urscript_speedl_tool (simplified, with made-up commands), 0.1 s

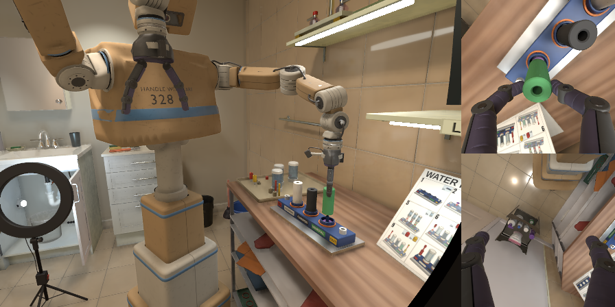R -165 14 575, 0 100 0, 70 0 71, 126, tips 0 -74 146, 0 74 147. L 329 314 797, 0 100 0, 39 0 92, 28, tips 0 22 145, 0 -23 146. Base. Camera 1286, 0 22 98, 100 2 0

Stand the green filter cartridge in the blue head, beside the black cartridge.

right: speedl(in_tool([0.000, 0.000, 0.000, 0.00, 0.00, 0.00]), a=5)
right: rq_move(0)
right: set_thumb([0.000, 0.000, 0.000])
right: set_index([0.000, 0.000, 0.000])
left: speedl(in_tool([0.003, -0.002, 0.040, 0.00, 0.00, 0.00]), a=5)
left: rq_move(227)
left: set_thumb([0.000, 0.000, 0.000])
left: set_index([0.000, 0.000, 0.000])
set_base([0.000, 0.000, 0.00])
